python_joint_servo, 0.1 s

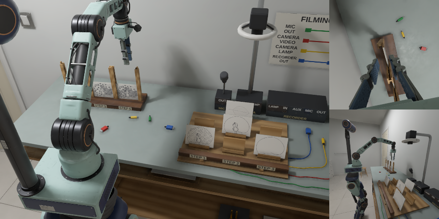R joints -1 43 0 57 0 80 92, 652 3 269, 0 -1 -100, -100 3 0, 31. Torso joints 423. Base. Camera -679 -467 1021, 77 18 -61, 18 -98 -5
arm.servo_j([-0.013, 0.751, -0.007, 0.996, -0.007, 1.391, 1.614])
arm.gripper.move(0.031)
torso.move(0.423)
base.move(0.000, 0.000, 0.000)

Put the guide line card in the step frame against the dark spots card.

arm.servo_j([-0.013, 0.750, -0.007, 0.998, -0.006, 1.390, 1.614])
base.move(-0.003, -0.026, 0.002)
